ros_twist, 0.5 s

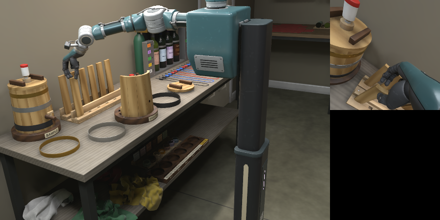R 786 -3 231, 1 1 -100, 100 -2 1, 24, tips 15 27 125, 24 67 126, 7 66 126, -10 40 66, -21 39 59. Base. Camera -405 1152 676, 47 -80 -37, -87 -49 -4

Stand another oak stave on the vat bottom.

twist: {linear: {x: 0.001, y: -0.001, z: -0.049}, angular: {x: 0.00, y: 0.00, z: 0.00}}
gripper: {position: 0.000}
thumb: {thumb_x: 0.000, thumb_y: 0.013, thumb_z: 0.000}
index: {index_x: 0.000, index_y: -0.016, index_z: 0.000}
middle: {middle_x: 0.000, middle_y: -0.018, middle_z: 0.000}
ring: {ring_x: 0.000, ring_y: 0.000, ring_z: 0.000}
little: {little_x: 0.000, little_y: 0.000, little_z: 0.000}
cmd_vel: {linear: {x: 0.000, y: 0.000}, angular: {z: 0.000}}
